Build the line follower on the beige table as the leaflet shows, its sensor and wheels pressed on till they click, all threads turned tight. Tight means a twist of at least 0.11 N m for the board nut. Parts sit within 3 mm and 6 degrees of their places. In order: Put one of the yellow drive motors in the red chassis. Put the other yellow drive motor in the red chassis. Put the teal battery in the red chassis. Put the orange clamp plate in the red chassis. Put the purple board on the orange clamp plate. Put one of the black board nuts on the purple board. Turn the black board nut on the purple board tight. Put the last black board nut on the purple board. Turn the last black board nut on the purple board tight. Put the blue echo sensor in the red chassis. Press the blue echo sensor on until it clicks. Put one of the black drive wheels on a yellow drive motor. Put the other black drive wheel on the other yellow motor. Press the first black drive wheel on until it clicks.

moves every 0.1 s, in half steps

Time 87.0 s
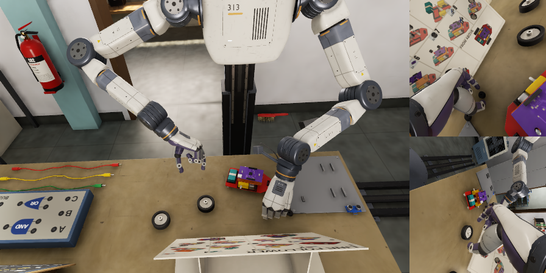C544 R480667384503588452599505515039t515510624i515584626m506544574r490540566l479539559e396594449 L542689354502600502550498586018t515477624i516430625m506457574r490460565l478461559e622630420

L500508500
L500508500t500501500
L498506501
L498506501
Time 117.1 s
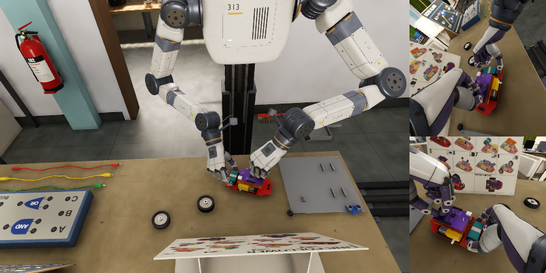C544 R515688388551584482471497404033t521514624i516581625m506544573r490540565l478540558e444643484 L538676383502600501593498537000t515459622i517447624m507456575r490459567l479460560e636621420

Lt497497499i502503498
Lt496496500i503504499
Lt496496500i503504500
Lt497495500i503504500
Lt497495499i502504499
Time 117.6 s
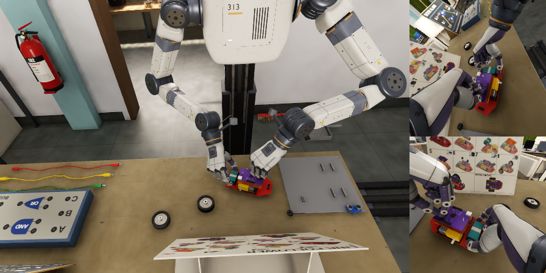C544 R515688388551584482471497404033t521514624i516581625m506544573r490540565l478540558e444643483 L538676383502600501593498537000t512458623i521449624m507456575r490459567l479460560e636621420

Lt498495499i502504499
Lt492505501i505494502
Lt490507501i507491502
Lt490508501i505490502
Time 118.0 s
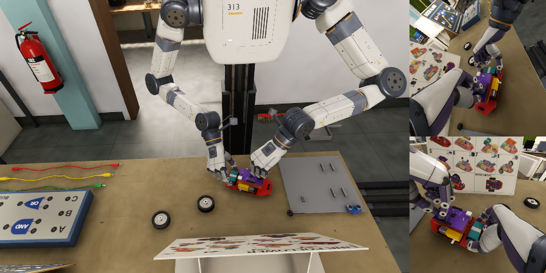C544 R515688388551584482471497404033t521514624i516581625m506544573r490540565l478540558e444643483 L538676383502600501593497537000t506461624i526446626m507456575r490459567l479460560e636621420

Lt497507500i500492501
Lt506508500i493493500
Lt513507500i488494500
Lt513505500i489496500
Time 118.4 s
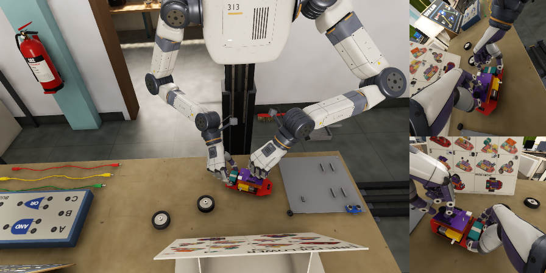C544 R515688388551584482471497404033t521514624i516581625m506544573r490540565l478540558e444643484 L538676383502600501593498537009t508469624i522436626m507456575r490459567l479460560e636621420

Lt508499499i493502499
Lt503492498i498508498
Lt501487498i501513498
Lt499489498i502511498
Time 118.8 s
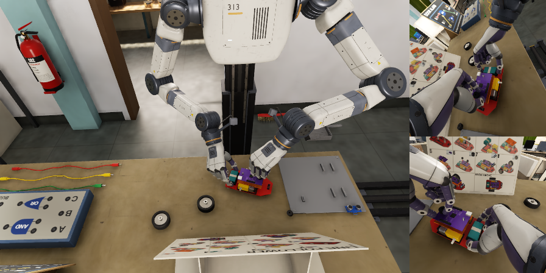C544 R515688388551584482471497404033t521514624i516581625m506544573r490540565l478540558e444643484 L538676383502600501593498537001t516464623i516441625m507456575r490459567l479460560e636621420

Lt498493498
Lt497497499
Lt497497499i502503499
Lt497497500i503504499
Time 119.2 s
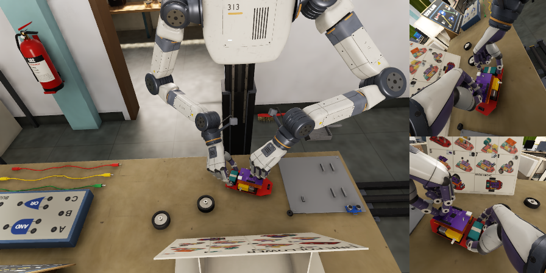C544 R515688388551584482471497404033t521514624i516581625m506544573r490540565l478540558e444643484 L538676383502600501593498537000t513458622i518447624m507456575r490459567l479460560e636621420

Lt497496500i504504499
Lt497495500i503504499
Li503504499
Lt497495499i501504499
